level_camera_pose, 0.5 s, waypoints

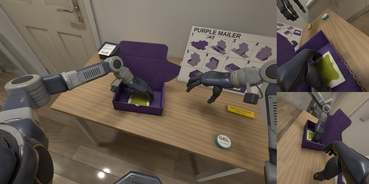R 251 443 330, -11 99 7, -81 -13 57, 78, tips 15 2 125, 21 94 126, 4 96 125, -12 93 122, -28 96 107. L 7 586 409, 2 100 -1, -99 2 16, 96, tips 15 16 121, 21 -107 123, 4 -106 125, -12 -106 121, -28 -101 104. Base. Head 12 52. Camera 1385, 0 79 61, 100 0 0
R563611332489599507419487557078t500500500i500500500m500500500r500500500l500500500 L502646352502600499401502516096t500500500i500500500m500500500r500500500l500500500 B500500500 E500500

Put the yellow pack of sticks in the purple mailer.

R580613333493600506446491583067t500504499i500493500m500491500r500495500l500494502 L501624352502600499401502515096t501509495i500489493m500487492r500487493l500484489
